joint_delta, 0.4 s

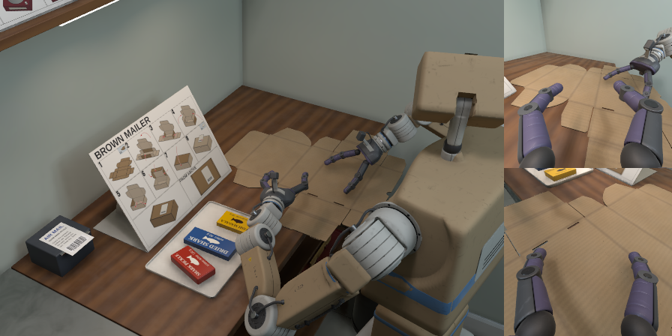R joints 23 46 -11 124 -70 -11 158, 406 -180 32, 43 70 -57, 85 -53 0, 126, tips 0 -74 146, 0 74 147. L joints 32 26 -38 105 -32 -2 143, 462 -5 100, 41 -91 -6, -90 -41 15, 80, tips 0 49 146, 0 -48 146. Torso joints 427. Base. Camera -327 1030 1058, 54 -61 -58, -75 -67 0

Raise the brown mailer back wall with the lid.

R506512468495525510483500t500500500i500499501 L517489506439502598471499t500501500i500500500 B500500500
